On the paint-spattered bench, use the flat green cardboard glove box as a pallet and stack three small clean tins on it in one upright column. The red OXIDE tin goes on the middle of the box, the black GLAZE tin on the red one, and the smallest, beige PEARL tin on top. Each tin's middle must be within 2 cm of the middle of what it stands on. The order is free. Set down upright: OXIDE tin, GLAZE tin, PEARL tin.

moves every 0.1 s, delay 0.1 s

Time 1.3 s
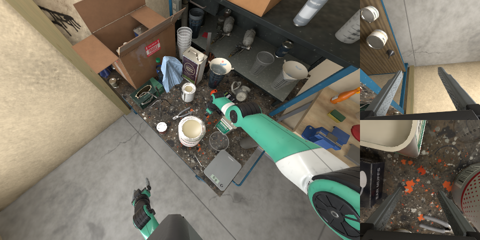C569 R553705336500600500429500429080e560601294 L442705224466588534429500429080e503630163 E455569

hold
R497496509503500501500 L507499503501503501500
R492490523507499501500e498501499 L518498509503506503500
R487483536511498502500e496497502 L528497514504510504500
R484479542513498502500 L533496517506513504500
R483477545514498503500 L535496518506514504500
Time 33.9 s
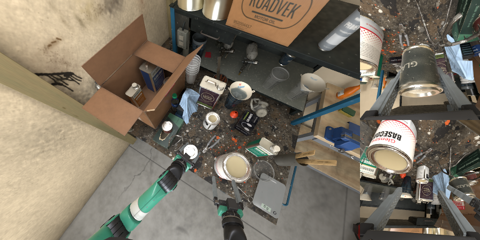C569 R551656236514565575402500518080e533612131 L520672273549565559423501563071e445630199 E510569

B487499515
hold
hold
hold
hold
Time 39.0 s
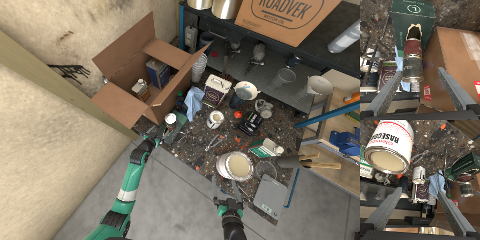C569 R551657236513565575402500518080e533612129 L467677301522567571404501528080e443630196 E510569

L435516475501481500500
L434517475501480501500
L433517475501479501500
L433517475501477501500
L433517474501476500500
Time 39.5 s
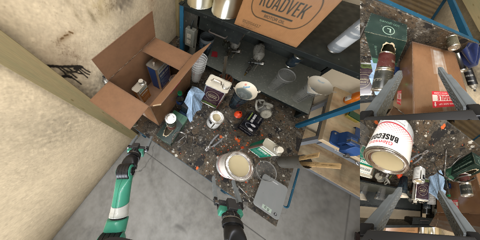C569 R551656236513565575402500518080e533612129 L440684291501565576400501501080e444629184 E510569

L434517474500476500500
L438516475500477501500
L442515477500479501500
L448513479500481501500
L455511482501483501500
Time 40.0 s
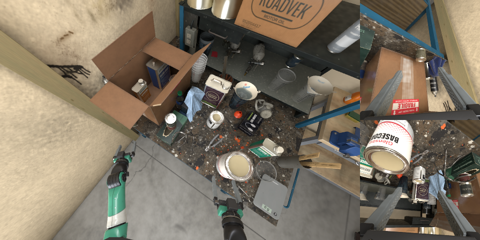C569 R551656236514565575402500518080e533612129 L415690281478565573405501470080e448628182 E510569

L463509485500486501500
L471508488500489501500
L481505492500493500500
L490502495500496500500
hold
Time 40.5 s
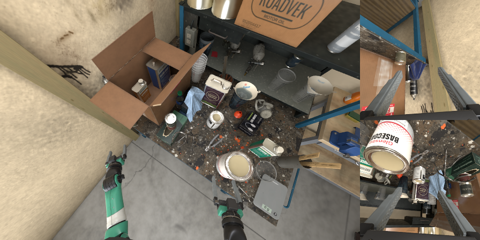C569 R551656236514565575402500518080e533612129 L402694276466564569411501455080e448629184 E510569

hold
hold
hold
R500502500 L500503500
R500508500e500508500 L500509500e500508500
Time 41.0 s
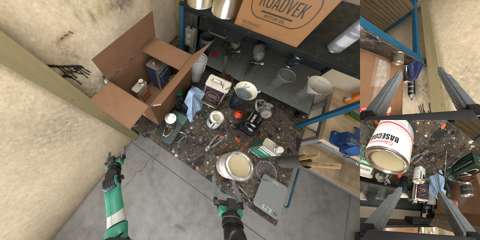C569 R551657236514565575402500518080e533612129 L401694275465564568412501453080e449629184 E510569

R500517500e500517500 L500518500e500517500
R500527500e500525500 L500526500e499525501
R500531500e500527500 L500531500e499527502
R500531500e500527500 L500530501e499527502
R500529500e500527500 L500529501e499527501
